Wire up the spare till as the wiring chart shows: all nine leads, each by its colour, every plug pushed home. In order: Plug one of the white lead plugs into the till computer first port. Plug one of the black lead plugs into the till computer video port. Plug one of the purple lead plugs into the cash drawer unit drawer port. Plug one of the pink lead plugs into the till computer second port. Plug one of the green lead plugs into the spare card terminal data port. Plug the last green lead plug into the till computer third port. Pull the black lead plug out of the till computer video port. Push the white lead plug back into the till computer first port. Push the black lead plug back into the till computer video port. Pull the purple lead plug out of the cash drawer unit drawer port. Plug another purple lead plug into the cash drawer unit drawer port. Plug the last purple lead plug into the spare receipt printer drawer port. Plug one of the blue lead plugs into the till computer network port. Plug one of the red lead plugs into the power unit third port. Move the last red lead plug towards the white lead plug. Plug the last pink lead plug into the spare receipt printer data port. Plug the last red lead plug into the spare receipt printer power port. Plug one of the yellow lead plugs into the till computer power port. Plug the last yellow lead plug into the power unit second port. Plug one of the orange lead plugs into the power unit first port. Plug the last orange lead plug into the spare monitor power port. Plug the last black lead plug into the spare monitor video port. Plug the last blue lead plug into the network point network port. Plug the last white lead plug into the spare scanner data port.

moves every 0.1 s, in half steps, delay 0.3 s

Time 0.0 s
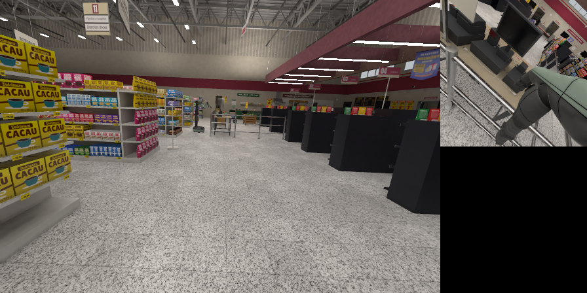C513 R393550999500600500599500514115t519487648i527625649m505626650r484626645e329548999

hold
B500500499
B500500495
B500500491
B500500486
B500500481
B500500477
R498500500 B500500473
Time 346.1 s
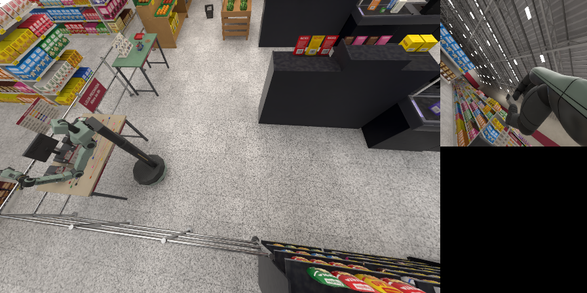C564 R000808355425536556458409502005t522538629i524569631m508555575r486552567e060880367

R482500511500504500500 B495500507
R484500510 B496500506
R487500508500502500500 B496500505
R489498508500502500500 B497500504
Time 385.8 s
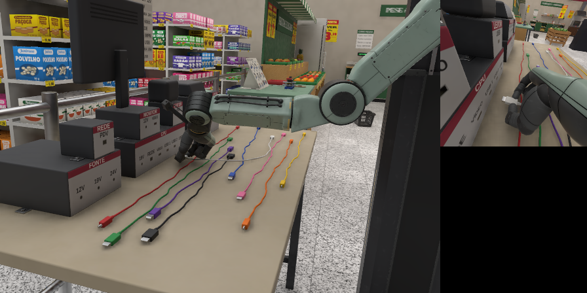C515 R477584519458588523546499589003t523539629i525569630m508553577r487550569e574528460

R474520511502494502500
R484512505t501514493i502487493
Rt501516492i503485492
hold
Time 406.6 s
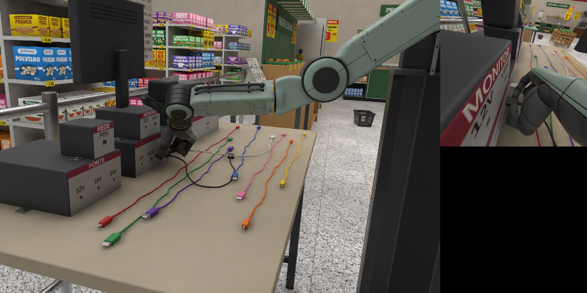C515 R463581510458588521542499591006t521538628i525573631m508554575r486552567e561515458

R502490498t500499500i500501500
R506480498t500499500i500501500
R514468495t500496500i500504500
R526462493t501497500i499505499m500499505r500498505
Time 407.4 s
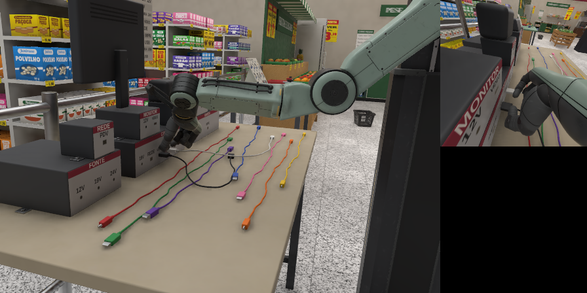C515 R468573509458589520541499591013t521534628i525578631m508553578r486550570e567521457

R533482521495470480500m500500504r500499504
R531482523497470480500
R531484527499470478500r500499502
R529486529499470478500
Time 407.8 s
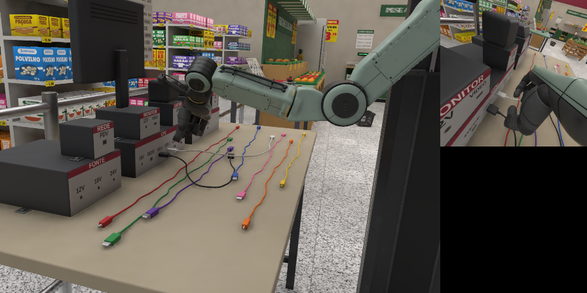C515 R476567511468594509521498598012t522534629i523578631m508552588r486549578e575528459

R529488529501470480500
R529490531503470480500
R529492531503470480500
R529492531503470480500
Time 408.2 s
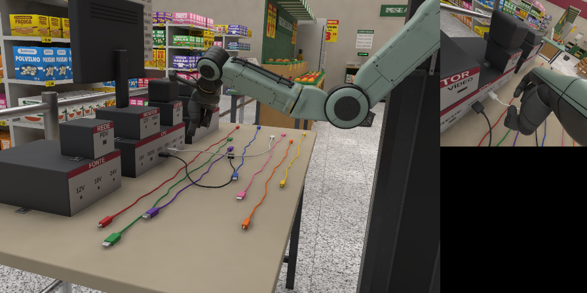C515 R483564517482598502498497600012t522535629i523578631m508552589r486548580e578531463

R527492531505470480500
R525494531507470480500
R525496531509470482500
R525500531509470482500
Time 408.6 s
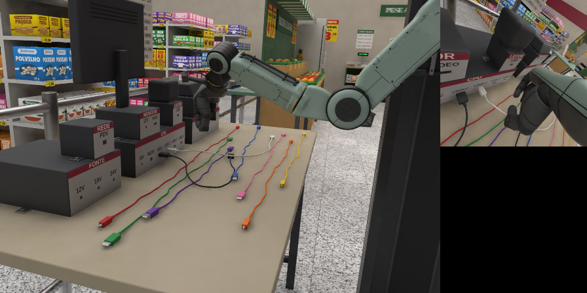C515 R490562524497600503474497596012t522535629i523578631m508552589r486548580e581532467

R525500531511472482500
R525502531511472484500
R525504529511470486500
R525504531513470485500
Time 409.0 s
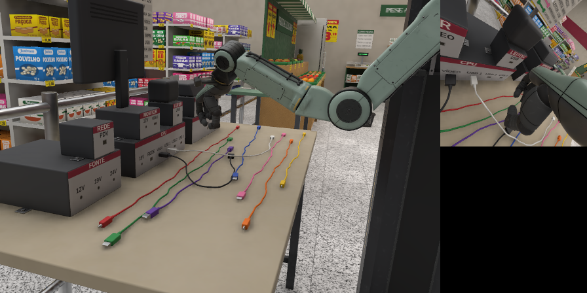C515 R496561532511599510451496587012t522535629i523578631m508552589r486548580e584533470

R525506531515470485500
R525508531515470485500
R525510529515470487500
R525514529518470489500
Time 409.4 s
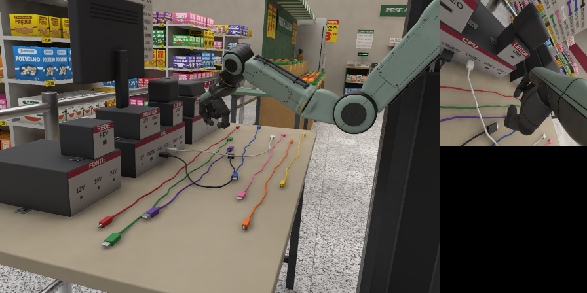C515 R502562539519595524432495573012t522535629i523578631m508552589r486548580e588535471

R525516529518470489500
R523518527518470489500
R523524527520472491500
R521528523520472493500
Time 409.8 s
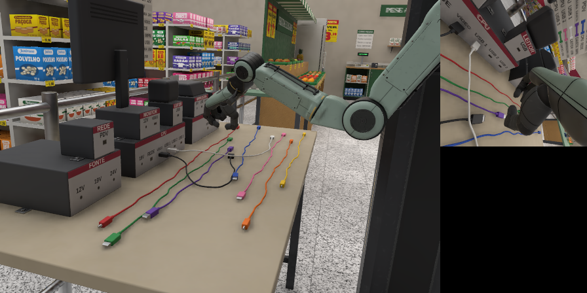C515 R508564547520589541416495554012t522535629i523578631m508552589r486548580e595539471

R519540521514478495500
R515552517508488498500
R510538512504494500500
R504516504
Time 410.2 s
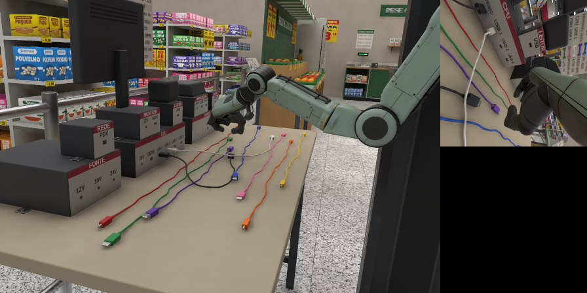C515 R512570553516581557406494534012t522535629i523578631m508552589r486548580e603543470

hold
hold
hold
hold
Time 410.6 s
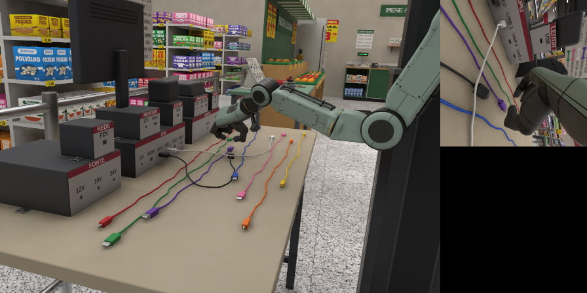C515 R514576555513579559405494530012t522535629i523578631m508552589r486548580e607545469

R502516510514502495500
R503530518528502491500
R503538512532502489500
R500538504530500491500
R500534500518500493500
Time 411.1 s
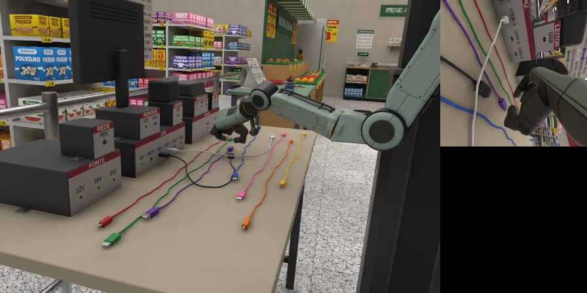C515 R514579557516575564405494530012t522535629i523578631m508552589r486548580e607545469

R500524498508500498500
R500512500
hold
Rt501499500
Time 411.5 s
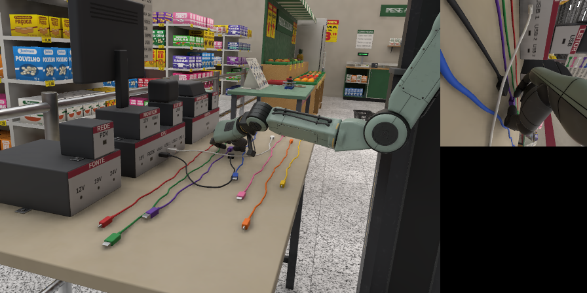C515 R515586559521562576405495530012t522535629i523578631m508552589r486548580e607545466

hold
Rt501501501i500498500
R502504500t501504501i500495500
hold
Ri501495500
Rt502502500i501495500
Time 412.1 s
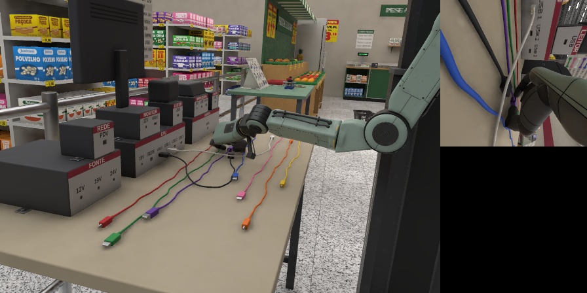C515 R514586559520561577405494530012t521534628i523578631m508552589r486548580e607545466

Ri501495500
Rt501502500i500495500
Rt501503500i501494500
Rt501503499i501496498r500500499
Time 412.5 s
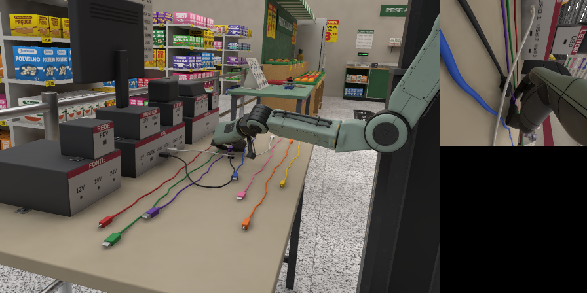C515 R514586559520561577405494530005t521538629i524573631m508552589r486548580e607545466

Rt502511494i502489493m500500497r500501497
Rt503518490i504482488m500500496r500500496
Rt503519489i504481488r500500496
Rt503521489i504480488m500500496r500500497
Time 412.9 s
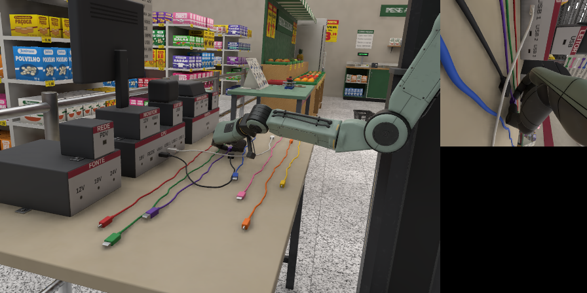C515 R514586559520561577405494530003t522539629i524570632m508552589r486548580e607545466

Rm500500496r500500497
Rm500500496r500500497
Ri504479487m500500496r500501497
Rm500500496r500501497
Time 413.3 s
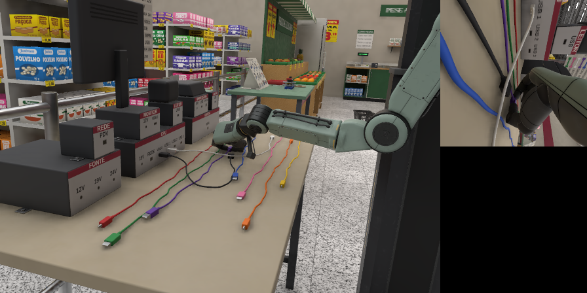C515 R514586559520561577405494530001t522540628i525569631m508552585r486548575e607545466

hold
R502502500m500501497r500501497
R502482498500494498500
R500456494500488500500
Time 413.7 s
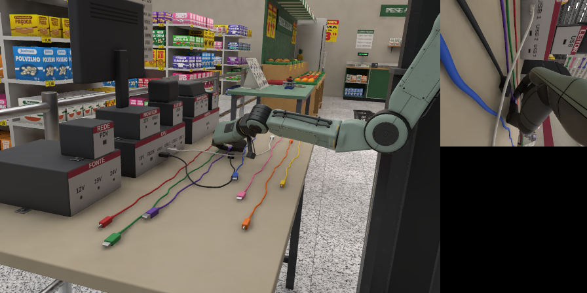C515 R514586559520561577405494530001t521541628i524569631m508552579r486549571e607545466

R497432486500478500500t503519490i504481488m500501499r500502498
R497422476500468500500t504521489i505479487
R495420466500464500500r500501499
R490424462500464500500
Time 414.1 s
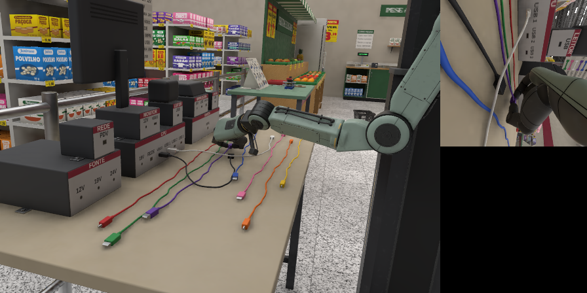C515 R514581558517561577403494525002t521541628i524569631m508553577r486550568e609546465

R486428457502464502500t504521488i505479486
R486436455502466502500
R493462470500478500500
hold
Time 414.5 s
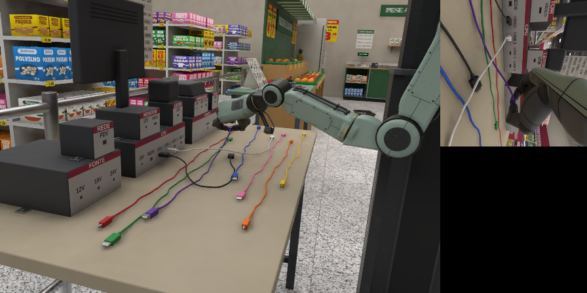C515 R512564551496561579400494499002t521541629i524569631m508554576r486552567e615548464

R498500500t503519489i504481487
Rt503515492i503485490m500500499r500501499
Rt502511495i502488493m500501498
Rt501509496i500490494
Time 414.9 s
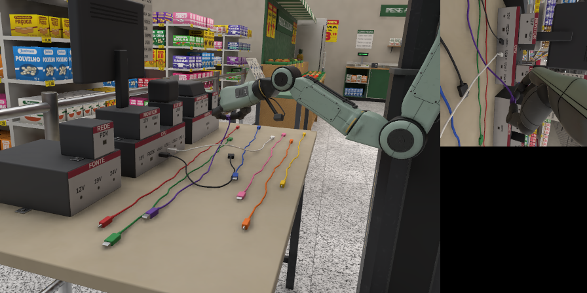C515 R510555545482560578402494482002t521540629i524569631m508554576r486552567e616548463

Rt501509496m500500499 B496500500
Rm500499501r500499501 B489500500
B481500499
B473500499
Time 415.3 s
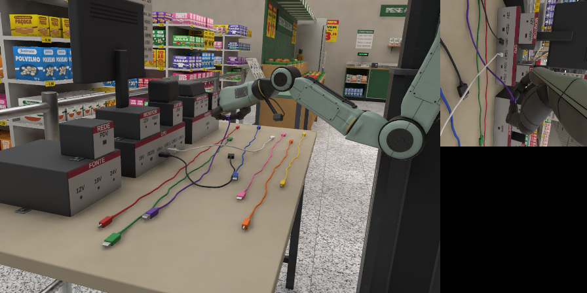C515 R510555545482560578402494483003t521540629i524569631m508555574r486553566e616548463

B465500498
B459500498
B454500498
B449500498
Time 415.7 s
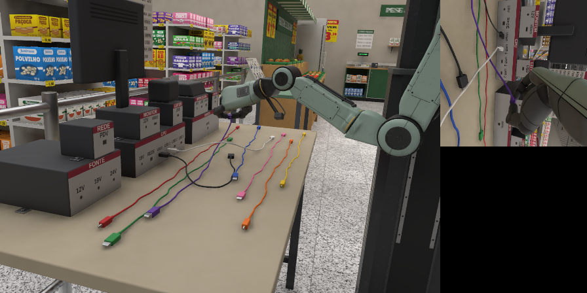C515 R512555552483560578402494483002t522540629i524569631m508554575r486552567e618548471

B445500498
B442500498
B440500497
B439500497
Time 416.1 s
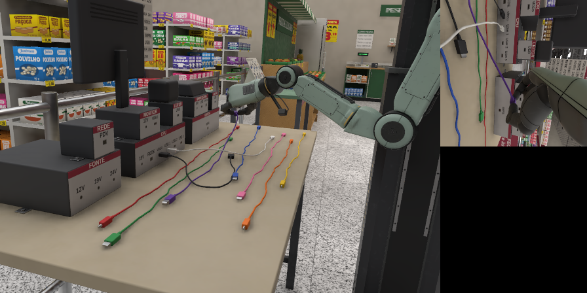C515 R518555572483560578402494483002t522540629i524569631m508554575r486552567e624548490

B439500497
B440500498
B442500498
B446500498
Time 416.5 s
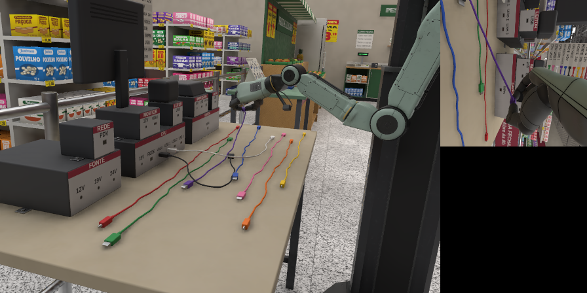C515 R527555599483560578401494484002t522540629i524569631m508554575r486552567e632548516

B451500498
B455500498
B461500498
B468500499
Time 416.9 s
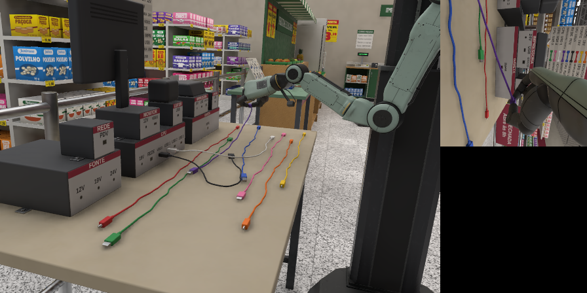C515 R535555625484560578401494485002t522540629i524569631m508554575r486552567e640548541

B475500499
B482500499
B491500500
hold
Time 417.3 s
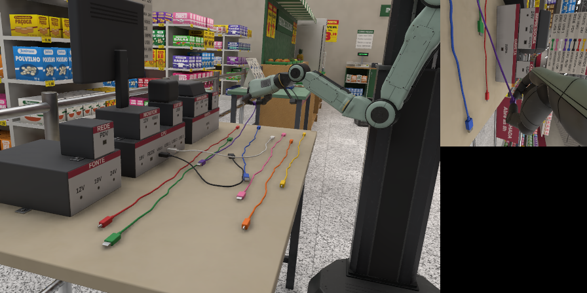C515 R541555643484560578401494485002t522540629i524569631m508554575r486552567e645548558

hold
hold
hold
hold
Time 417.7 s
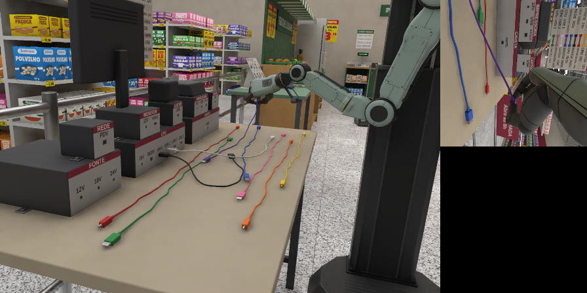C515 R543555647484560578401494485002t522540629i524569631m508554575r486552567e647548563

R489504478500484500500
R478508457500468500500
R476508453500464500500t502511495i502489493
R474508455500462502500t503513494i503487492
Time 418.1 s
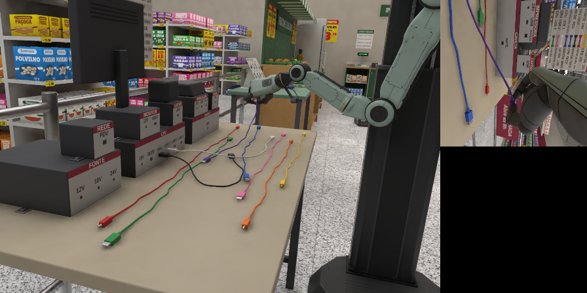C515 R542555647484560578401494485002t522540629i524569631m508554575r486552567e647548563

R472512455500462502500t502515493i503485491
R470514455500462500500t503517492i504483490
R468512457500462500500t503519490i503481488
R468512459498462500500t504521489i505480487
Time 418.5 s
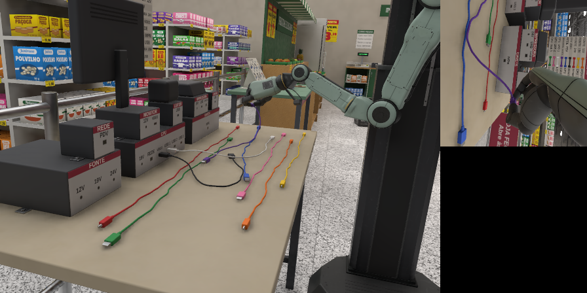C515 R537557638468560573407494464002t522540629i524569631m508554575r486552567e649549562

R468514461498462500500
R466516461498462502500
R462516464498462502500
R461518466500462500500
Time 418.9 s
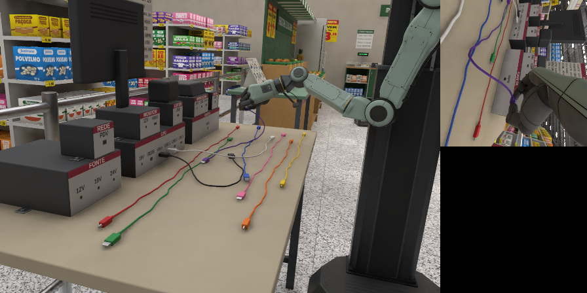C515 R529560626446559559423494436002t522540629i524569631m508554575r486552567e647548564

R459518470500462500500
R457520474498462500500
R455524480498462500500
R453526486498466500500
